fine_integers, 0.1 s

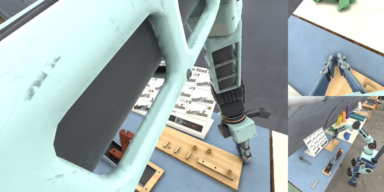R 693 -105 28, 34 -36 -87, -74 -68 -1, 11. Base. Camera 136 -51 423, 75 53 -41, 59 -81 4
69272,-10473,2763,26164,-11502,6972,1143,0,0,0

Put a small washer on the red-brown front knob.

69276,-10335,2764,26166,-11505,6974,855,5,15,2
